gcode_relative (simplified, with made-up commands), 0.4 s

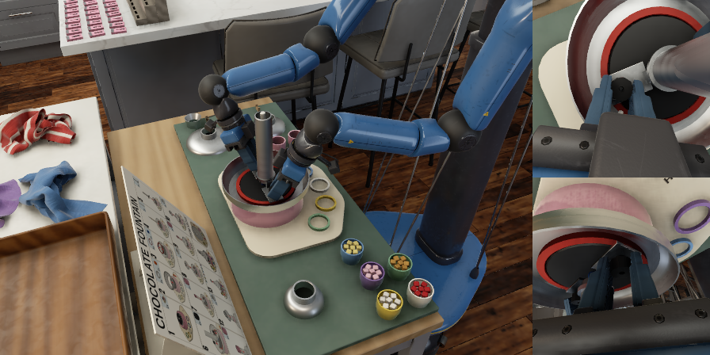R 565 -61 117, -34 31 -89, -67 -74 0, 24. L 558 61 116, 39 -25 -89, -53 -85 1, 24. Base. Camera 845 814 835, -25 -72 -64, -93 36 -3

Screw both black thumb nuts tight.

T1 G91 G1 X-3.7 Y-0.6 Z-0.1 A0.0 B0.0 C-44.5 S0.0
T2 G91 G1 X3.2 Y2.6 Z0.0 A0.0 B-0.1 C-44.6 S0.0
